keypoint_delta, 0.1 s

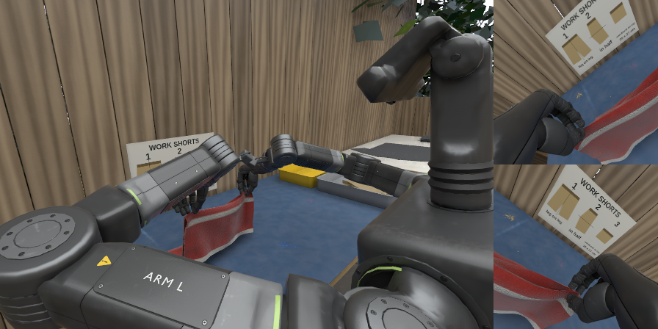R -10 310 784, -16 97 17, -66 -23 72, 5, tips 16 41 122, 21 61 126, 4 61 126, -13 52 121, -28 54 109. L -149 281 597, -15 98 16, 67 21 -71, 0, tips 18 -43 122, 22 -57 126, 4 -56 126, -13 -49 122, -28 -51 109. Base. Camera 491, -1 26 97, 100 3 0

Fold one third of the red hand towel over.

R509514491499499500505502492t502519492i499483494m501491496r500500500l500500500 L509517490504501497503502497t500481491i498516494m500507497r500500500l500500500 B500500500
